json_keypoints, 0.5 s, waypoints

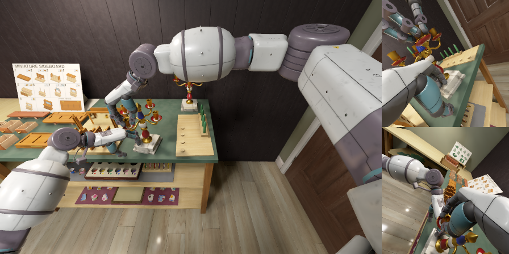R 732 11 224, 0 0 -100, 51 86 1, 11, tips 18 42 152, 34 70 154, 8 76 154. L 770 41 43, 13 -34 -93, -30 88 -36, 61, tips 22 -17 153, 30 -99 154, 6 -99 155. Base. Head -24 40. Camera 217 -35 564, 71 -32 -63, -41 -91 0
{"right": {"points": [731.3, 10.5, 343.6, 723.9, -2.3, 223.5, 739.7, 24.5, 223.7], "thumb": [17.6, 41.6, 152.5], "index": [34.3, 70.1, 153.7], "middle": [7.7, 76.3, 154.3]}, "left": {"points": [754.2, 81.5, 154.7, 757.8, 76.9, 28.2, 781.8, 5.2, 57.5], "thumb": [21.5, -17.3, 153.2], "index": [29.7, -98.6, 154.1], "middle": [6.0, -98.8, 154.7]}, "base": [0.0, 0.0, 0.000], "head": [-0.422, 0.690]}

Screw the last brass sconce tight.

{"right": {"points": [735.4, 8.9, 342.6, 728.3, 2.1, 222.6, 741.6, 17.0, 222.7], "thumb": [30.6, 68.6, 142.5], "index": [31.1, 59.0, 149.5], "middle": [7.5, 59.9, 146.5]}, "left": {"points": [756.9, 77.3, 139.2, 758.7, 70.4, 14.9, 778.9, 11.0, 36.2], "thumb": [21.5, -16.7, 153.2], "index": [29.6, -98.8, 154.1], "middle": [6.2, -89.8, 155.2]}, "base": [-0.1, 0.0, 0.000]}
